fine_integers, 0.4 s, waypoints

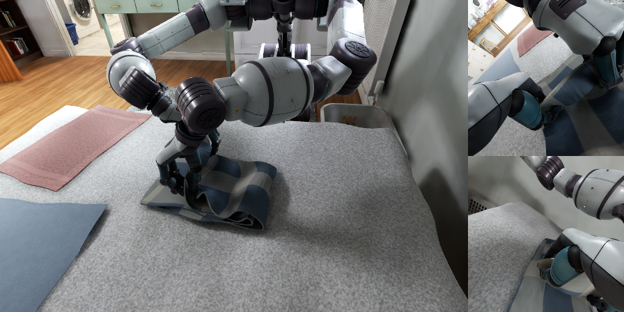R 765 -170 60, 1 20 -98, 6 98 20, 5, tips 22 47 152, 30 74 155, 6 71 154. L 925 -167 62, 9 21 -97, 5 98 21, 4, tips 23 -51 151, 29 -76 153, 6 -74 154. Camera 1357 73 544, -75 -20 -63, -22 97 -5
76476,-17041,6041,909,31233,3221,510,2228,4717,15244,2957,7437,15497,555,7096,15362,92462,-16708,6159,961,30412,3210,415,2250,-5053,15144,2906,-7578,15337,568,-7439,15356

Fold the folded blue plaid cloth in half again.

76475,-17234,5570,909,31248,3216,0,2337,6096,14743,2923,6093,15025,588,6639,15144,92525,-16785,5534,965,30419,3215,55,2301,-6182,14722,2904,-6709,15061,604,-7126,15171
